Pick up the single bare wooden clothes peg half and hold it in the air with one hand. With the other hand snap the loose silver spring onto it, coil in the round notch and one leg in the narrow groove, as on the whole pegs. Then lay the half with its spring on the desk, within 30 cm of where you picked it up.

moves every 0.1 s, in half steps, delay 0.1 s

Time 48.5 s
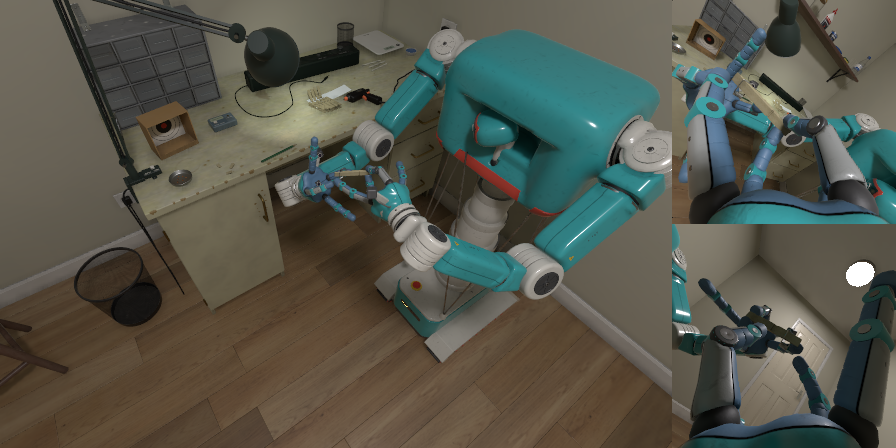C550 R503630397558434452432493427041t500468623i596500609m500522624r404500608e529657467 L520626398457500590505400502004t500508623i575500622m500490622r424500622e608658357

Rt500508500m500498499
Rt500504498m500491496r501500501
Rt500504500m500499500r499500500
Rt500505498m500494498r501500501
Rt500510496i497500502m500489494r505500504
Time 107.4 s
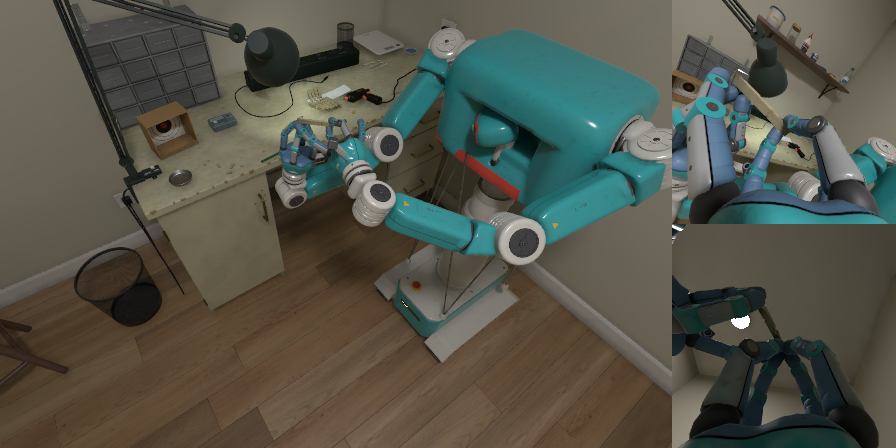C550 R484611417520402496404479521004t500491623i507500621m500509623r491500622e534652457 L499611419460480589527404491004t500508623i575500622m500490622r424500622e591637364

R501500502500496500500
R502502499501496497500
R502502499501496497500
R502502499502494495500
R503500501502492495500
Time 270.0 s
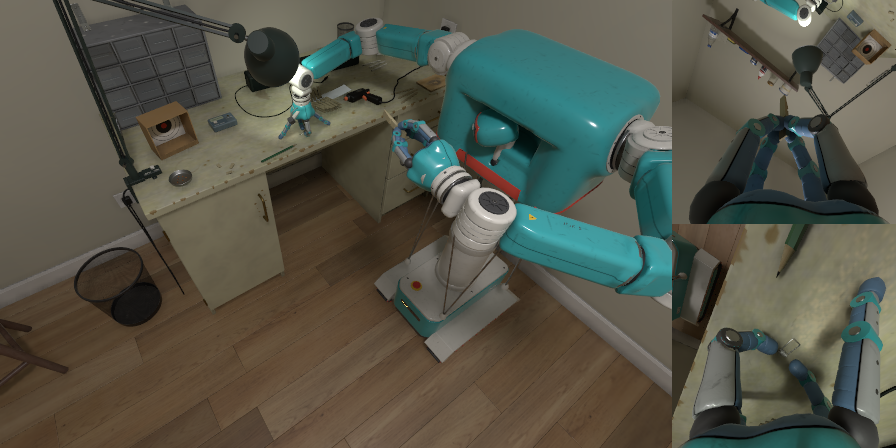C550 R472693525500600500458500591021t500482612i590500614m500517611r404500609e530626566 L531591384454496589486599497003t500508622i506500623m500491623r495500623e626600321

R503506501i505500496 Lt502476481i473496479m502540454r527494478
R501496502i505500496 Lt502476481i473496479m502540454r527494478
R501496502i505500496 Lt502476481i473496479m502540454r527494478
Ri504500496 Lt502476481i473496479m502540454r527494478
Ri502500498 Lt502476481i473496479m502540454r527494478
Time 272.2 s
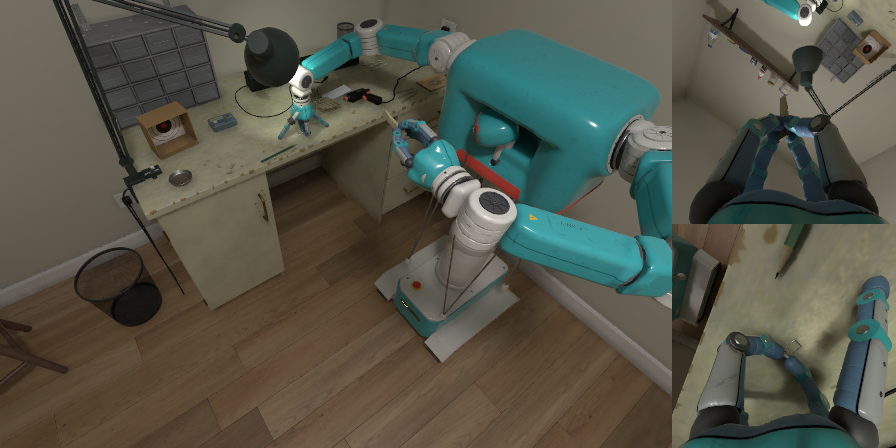C550 R472694525500600500458500591007t500490611i592500613m500510611r409500613e530626566 L531591384454496589486599497003t500508622i505500623m500491623r495500623e626600321

Lt502476481i473496479m502540454r527494479
R503500501 Lt502476481i473496479m502540454r527494479
Lt502476481i473496479m502540454r527494479
R501502502 Lt502476481i473496479m502540454r527494479
Lt502476481i473496479m502540454r527494479
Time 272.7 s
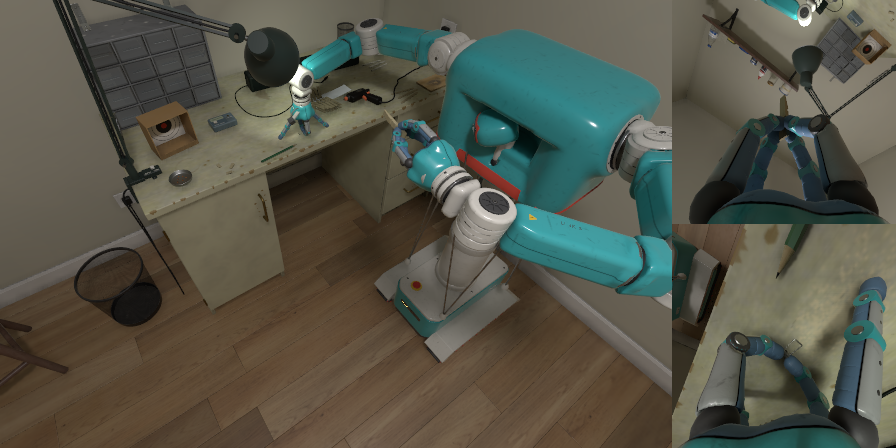C550 R472693525500600500458500591006t500491611i590500614m500510611r410500614e530626566 L531591384454496589486599497003t500508622i505500623m500491623r495500623e626600321

Lt502476481i473496479m502540454r527494479
Lt502476481i473496479m502540454r527494479
Lt502476481i473496479m502540454r527494479
Lt502476481i473496479m502540454r527494479
Lt502476481i473496479m502540454r527494479
Lt502476481i473496479m502540454r527494479
Lt502476481i473496479m502540454r527494479
R501496502t500503498i498500502r502500501 Lt502476481i473496479m502540454r527494479
R501490502i499500501r501500500 Lt502476481i473496479m502540454r527494479
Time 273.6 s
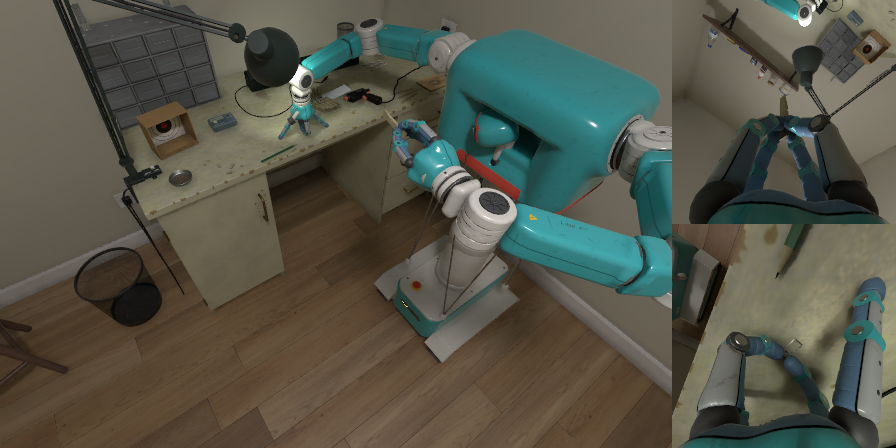C550 R472693525500600500458500591006t500491611i590500614m500510611r411500614e530626566 L531591384454496589486599497003t500508622i505500623m500491623r495500623e626600321

R503486501t500504498i500500499m500493496r499500499 Lt502476481i473496479m502540454r527494479
R503482501m500492495r501500500 Lt502476481i473496479m502540454r527494479
R500480500t500505497m500492494r503500502 Lt502476481i473496479m502540454r527494479
R500484500t500506496i502500499m500491494 Lt502476481i473496479m502540454r527494479
R500488500t500507495m500490493r503500502 Lt502476481i473496479m502540454r526494479
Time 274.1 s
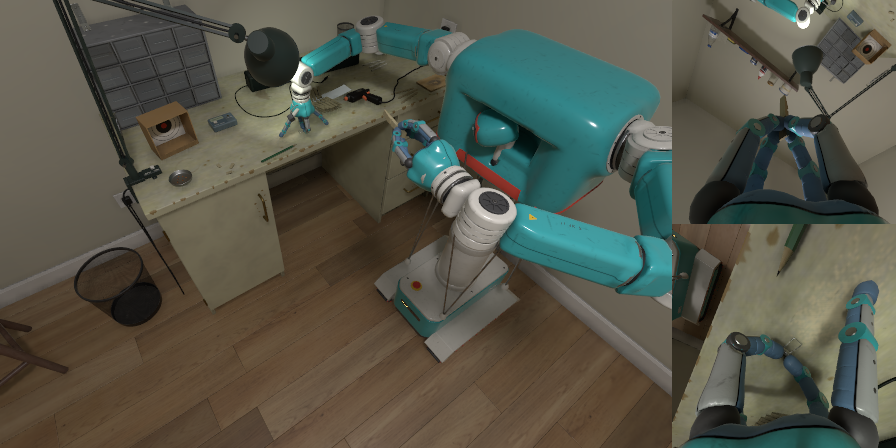C550 R472690525500600500458500591005t500490612i587500616m500509611r414500616e530623567 L531591384454496589486599497003t500508622i505500623m500491623r495500623e626600321

Rt500508494i502500498r503500502 Lt502476481i473496479m502540454r526494479
Rm500489492r503500502 Lt502476481i473496479m502540454r526494479
Rt500509493i498500501m500488491r504500502 Lt502476481i473496479m502540454r526493479
Ri495500503m500487490 Lt502476481i473496479m502540454r526493479
Rt500510492i494500504m500486489r503500502 Lt502476481i473496479m502540454r526493479
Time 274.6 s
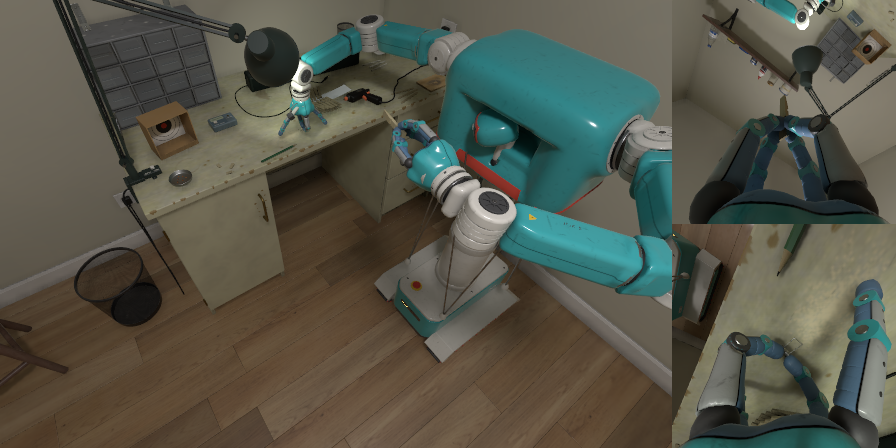C550 R472689525500600500458500591005t500490612i588500615m500509611r418500619e530623567 L531591384454496589486599497003t500508622i505500623m500491623r495500623e626600321

Ri494500503r503500502 Lt502476481i473496479m502540454r526493479
R504492500498500501500t500511491i494500503m500485488r504500502 Lt502476481i473496479m502540454r526493479
R514482497491498499500i495500503r503500501 Lt502476481i473496479m502540454r526493479
R521474494484496497500i495500503 Lt502476481i473496479m502540454r526493479
R521470494482496498500r502500501 Lt502476481i473496479m502540454r526493479
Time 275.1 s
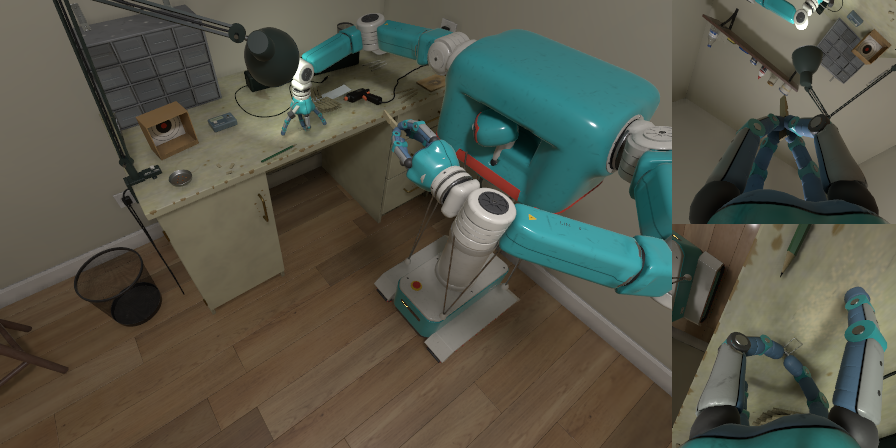C550 R473687524501600495457505590005t500490612i579500620m500509611r423500621e532620569 L531591384454496589486599497003t500508622i505500623m500491623r495500623e626600321

R518474496487498499500 Lt502476481i473496479m502540454r526493480
R510486498493498498500 Lt502476481i473496479m502540454r526493480
Lt502476481i473496479m502540454r526493480
R502498499 Lt502476481i473496479m502540454r526493480
Lt502476481i473496479m502540454r526493480
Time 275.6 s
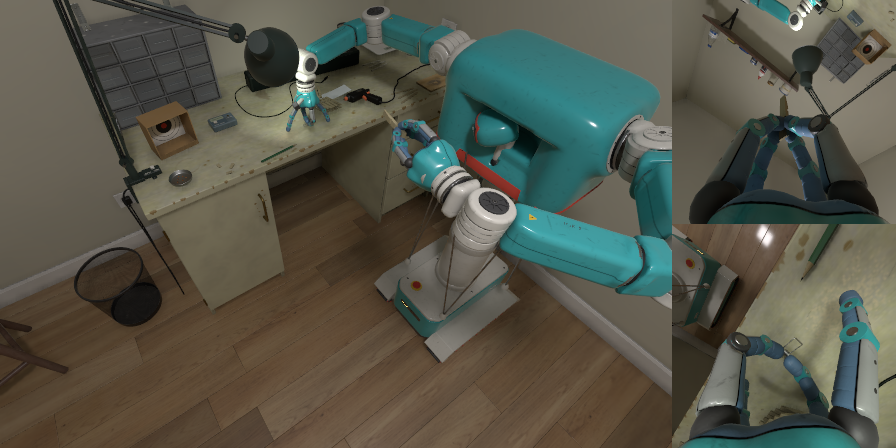C550 R476683523502599487455512589005t500490612i576500622m500509611r424500622e534618571 L531591384454496589486599497003t500508622i505500623m500491623r495500623e626600321

Lt502476481i473496479m502540454r526493480
Lt502476481i473496479m502540454r526493480
R506490498496500500500 Lt502476481i473496479m502540454r526493480
R517470487483496500500 L503498501501498502500t502476481i473496479m502540454r526493480
R528456479474492499500 L503498501503498501500t502476481i473496479m502540454r526493480
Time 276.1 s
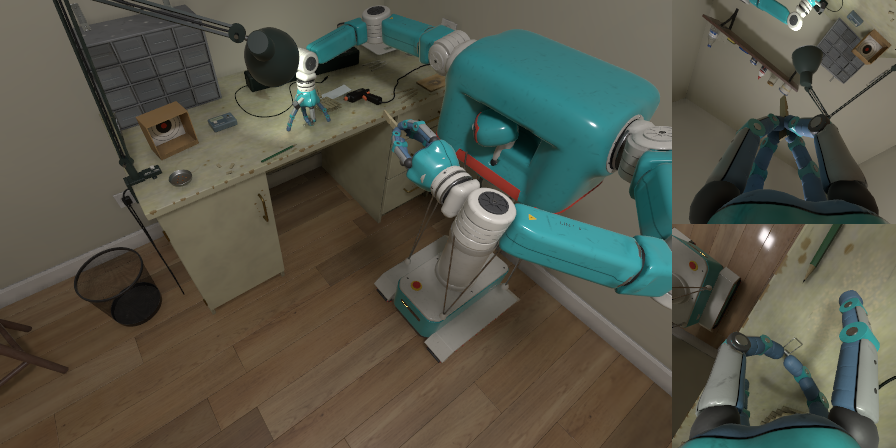C550 R477681522502599484455515588005t500490612i576500622m500509611r424500622e535618572 L531591384454496589486599497003t500508622i505500623m500491623r495500623e626600321

R534452477471492498500 L503496501503498501500t502476481i473496479m502540454r526493480
R537450467469492497500 L501498502503498501500t502476481i473496479m502540454r526493480
R546438447461486499500 L501498502503496501500t502476481i473496479m502540454r526493480
R553428429454484502500 Lt502476481i473496479m502540454r526493480
R551426419452482503500m500486489 L502498499503498501500t502476481i473496479m502540454r526493480
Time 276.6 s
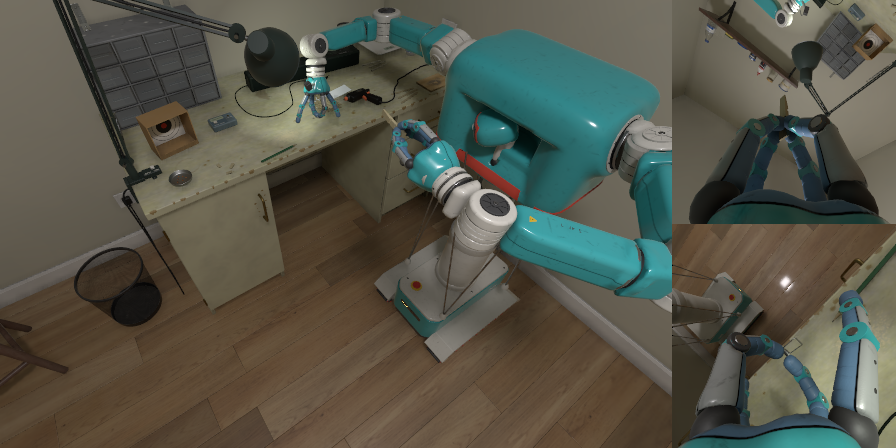C550 R488666510505589454446542573005t500490612i576500622m500509611r424500622e543620577 L531591384452494587485599499003t500508622i505500623m500491623r495500623e627602321

R547430414455482506500 L503498501504498500500t502476481i473496479m502540454r526493480
R543436408458482507500 Lt502476481i473496479m502540454r526493480
R541436404459482511500 L503498501503498501500t502476481i473496479m502540454r526493480
R537436403462482514500 L500498500503496501500t502476481i473496479m502540454r526493480
R535436400465482515500 L500498500t502476481i473496479m502540454r526493480
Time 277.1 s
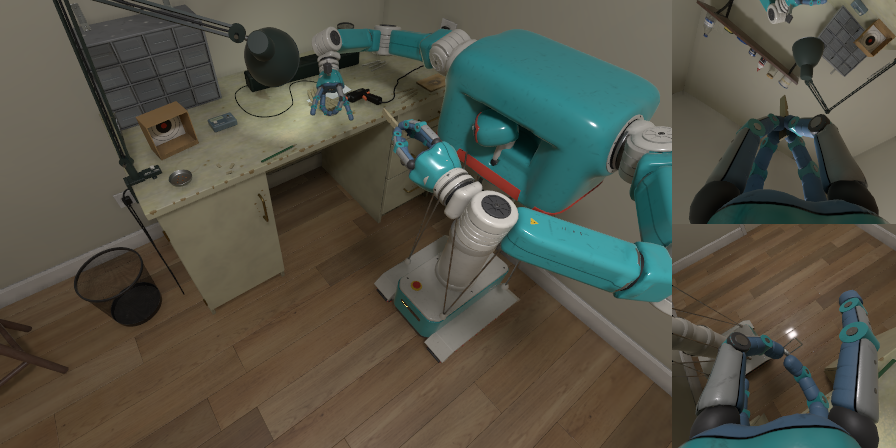C550 R501645482510562422430560539005t500490612i576500622m500509611r424500622e543633574 L531591384450491586484599502003t500508622i505500623m500491623r495500623e627604320

R533438398466482519500 L503498501503498501500t502476481i473496479m502540454r526493480
R530438397465482521500 L503498501503498501500t502476481i473496479m502540454r526493480
R528438398468482523500 L503498501503498501500t502476481i473496479m502540454r526493480
R527436399468484524500 L501498502503498501500t502476481i473497479m502540454r526493480
R524436397467486527500 Lt502476481i473497479m502540454r526493480
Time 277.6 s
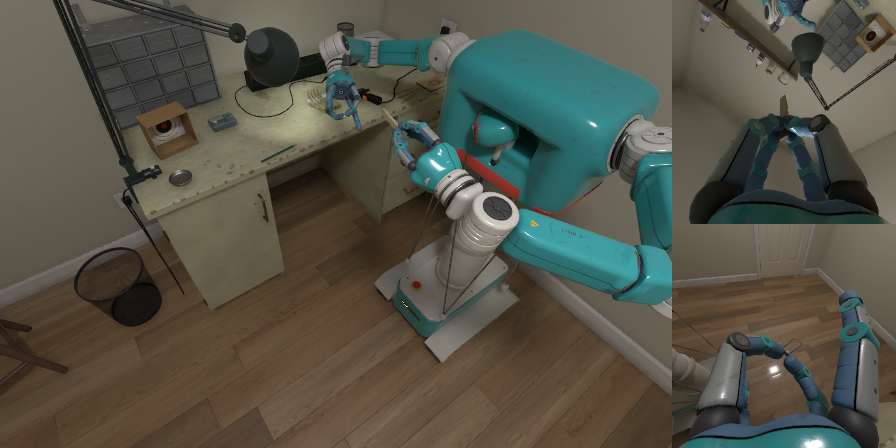C550 R509628453514538409414551508005t500490612i576500622m500509611r424500622e529639561 L531591384448488585483599503003t500508622i505500623m500491623r495500623e628605320

R524434397468486529500 Lt502476481i473497479m502540454r526493480
R523432400467486531500 Lt502476481i473497479m502540454r526493480
R520430399466488534500 L502496499t502476481i473497478m502540454r526493480
R519428401467490538500 Lt502476481i473497478m502540454r526493480
R519426408468490540500 Lt502476481i473497479m502540454r526493480
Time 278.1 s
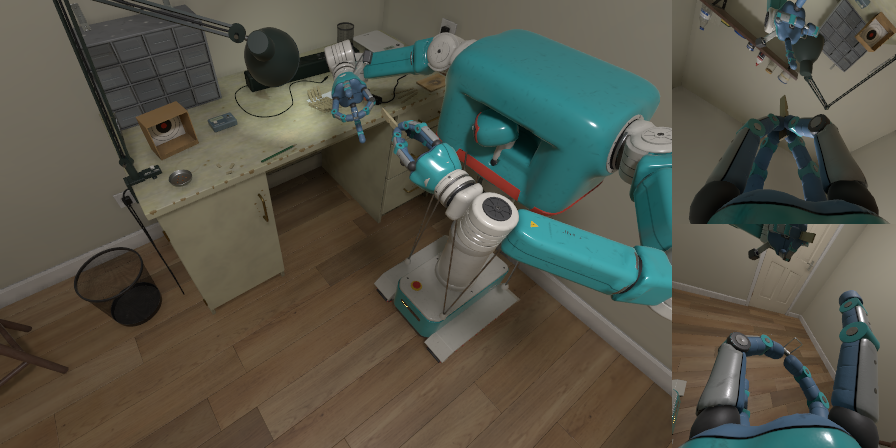C550 R514609424518515403403520485005t500490612i576500622m500509611r424500622e513641536 L531591384448488585483599504003t500508622i505500623m500491623r495500623e628605320

R519426418470492539500 Lt502476481i473497479m502540454r526493480
R514436435475496535500 Lt502476480i473497478m502540453r526493480
R510446452481496528500 Lt502476480i473497478m502540453r526493480
R510462464488496519500 Lt502476480i473497478m502540454r526493480
R515480467493498511500 Lt502476481i473497478m502539455r526493480
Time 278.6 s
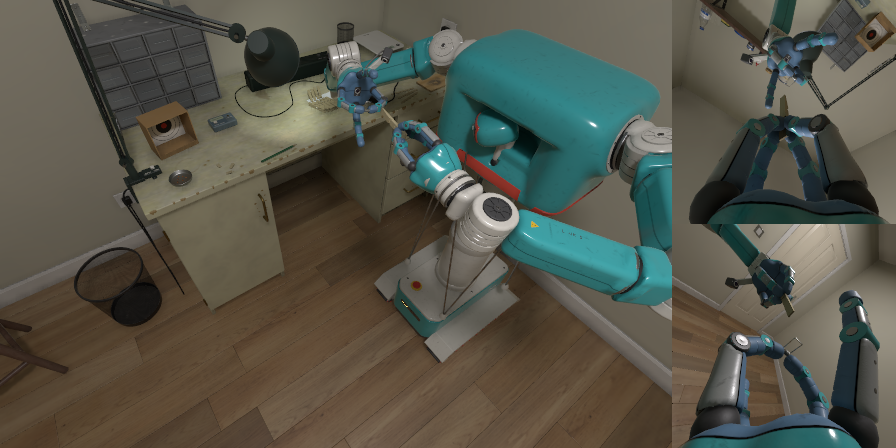C550 R518593407522500402403487478005t500490612i576500622m500509611r424500622e506639515 L531591384448488585483599504003t500508621i505500623m500491623r495500623e628605320

R517494470 Lt502476481i473497478m502539454r526493480
R510498486 Lt502476481i473497478m502540454r526493480
Lt502476481i473497478m502540454r526493480
Lt502476481i473497478m502540454r526493480
Lt502476481i473497478m502540454r526493480
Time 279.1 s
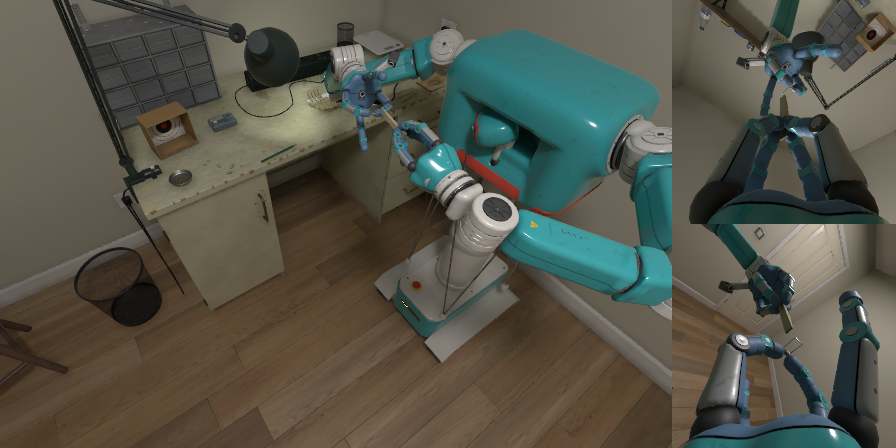C550 R520593403522500402403485478005t500490612i576500622m500509611r424500622e506638511 L531591384448488585483599504003t500508621i505500623m500491623r495500623e628605320

Rt500511490m500486490 Lt502476481i473497478m502540454r526493480
Lt502476481i473497478m502540454r526492480
R503498501 Lt502476481i473497478m502540454r526492480
R506496500502498499500 Lt502476481i473497478m502540454r526492480
R508494499502494499500t500509492m500484487 Lt502476481i473497478m502540454r526492480
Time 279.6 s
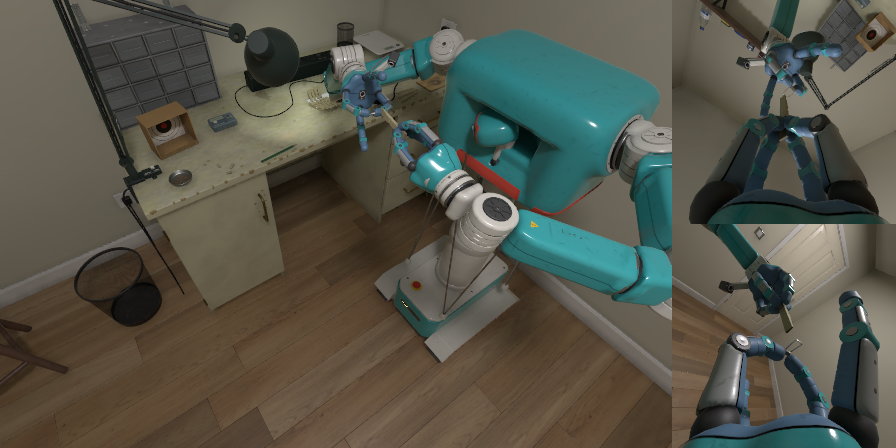C550 R520593403522500402403486478004t500493609i576500622m500511614r424500622e506638512 L531591384448488585483599504003t500508621i505500623m500491623r495500623e628605320

R508494499502492499500t500504499m500482484 Lt502476481i473497478m502540454r525492480
R508494499502494499500t500500505m500486487 Lt502476481i473497478m502540454r525492480
R510494498502494499500 Lt502476481i473497478m502540454r525492480
R509494497502494499500t500500505m500486487 Lt502476481i473497478m502540454r526492480
R508496493 Lt502476481i473497478m502540454r526492480
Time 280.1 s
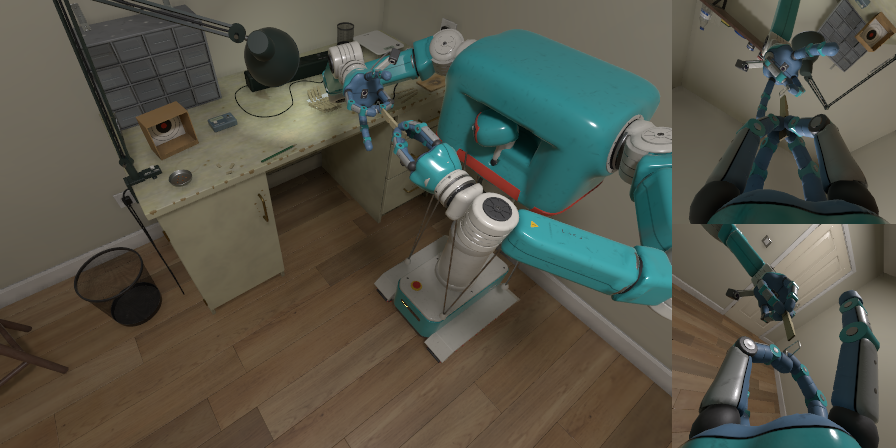C550 R522592402528502404405487472000t500502602i576500622m500506612r424500622e505637509 L531591384448488585483599504003t500508621i505500623m500491623r495500623e628605320

R507498491t500500504m500485487 Lt502476481i473497478m502540454r526492480
R507498491t500500504 Lt502476481i473497478m502540454r526492480
R507498491 Lt502476481i473497478m502540454r525492480
R504498494t500501504m500485486 Lt502476481i473497478m502540454r525492480
Lt502476481i473497478m502540454r525492480
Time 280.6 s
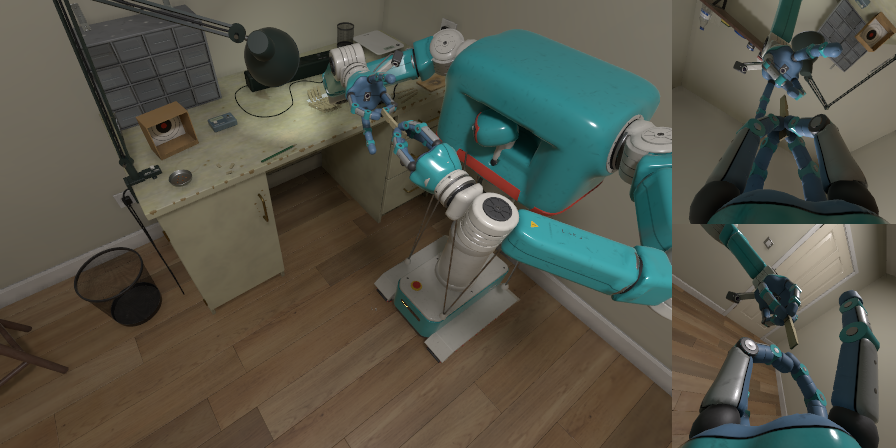C550 R523592399529502404405487471000t500502602i576500622m500505612r424500622e505637507 L531591384448488585483599504003t500508621i505500623m500491623r495500623e628605320

R503496501 Lt502476481i473497478m502540454r525492480
Rt500501503m500484485 Lt502476481i473497478m502540454r525492480
Rt500498505i496500501m500489490r504500502 Lt502476481i473497478m502540454r525492480
Rt500494508i497500501m500495496r504500501 Lt502476481i473497478m502540454r525492480
Ri502500499r498500499 Lt502476481i473497478m502540454r525492480
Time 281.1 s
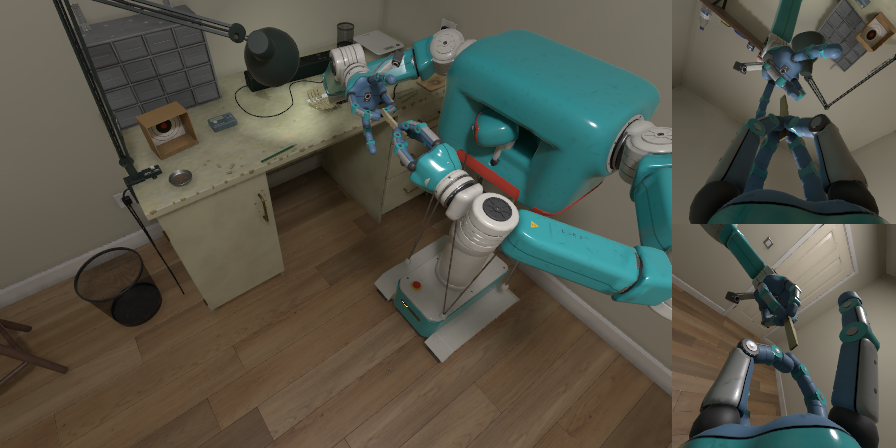C550 R523592399529502404405487471000t500503603i574500623m500506614r427500623e505637507 L531591384448488585483599504003t500508621i505500623m500491623r495500623e628605320

Rt500495507i507500497m500494495r492500496 Lt502476481i473497478m502540454r525492480
Rt500496506i509500495r489500495 Lt502476481i473497479m502540454r525492481
Ri508500496m500493494r491500495 Lt502476481i473497479m502540454r525492481
Ri506500496r494500497 Lt502476481i473497479m502540454r525492481
Ri504500497r496500498 Lt502476481i473497478m502540454r525492481
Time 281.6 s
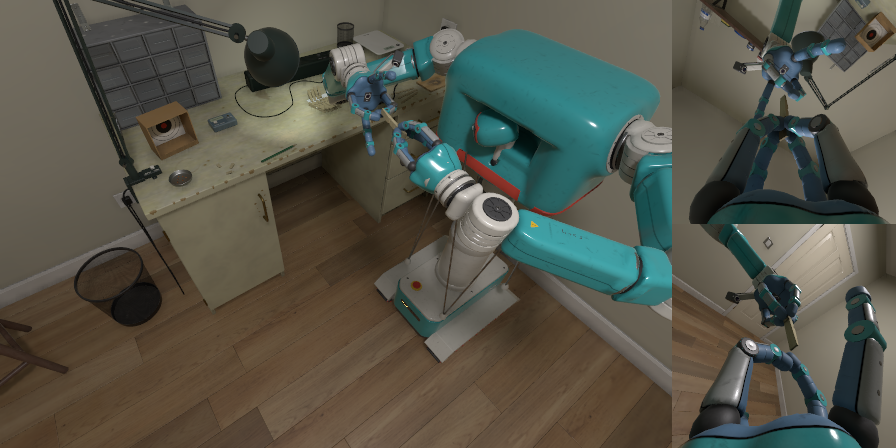C550 R523592399529502404405487471000t500502604i583500618m500507614r417500618e505637507 L531591384448488585483599504003t500508621i505500623m500491623r495500623e628605320

Ri503500498r497500498 Lt502476481i473497478m502540454r525492481
Lt502476481i473497479m502540454r525492481
Rr498500498 Lt502476481i473497479m502540454r525492481
Rr499500499 Lt502476481i473497479m502540454r525492481
Lt502476481i473497478m502540454r525492481
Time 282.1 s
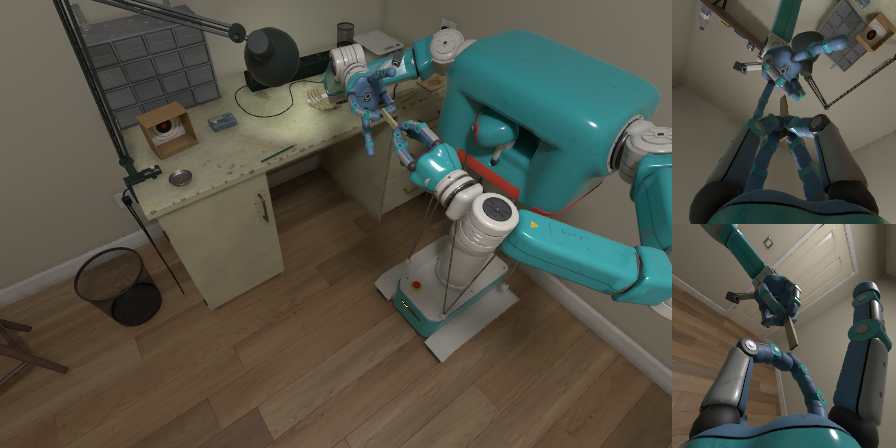C550 R523592399529502404405487471000t500502604i586500616m500507614r413500616e505637507 L531591384448488585483599504003t500508621i505500623m500491623r495500623e628605320

Lt502476481i473497478m502540454r525492481
Lt502476481i473497478m502540454r525492481
Lt502476481i473497479m502540454r525492481
Lt502476481i473497479m502540454r525492481
Lt502476481i473497478m502540454r525492481
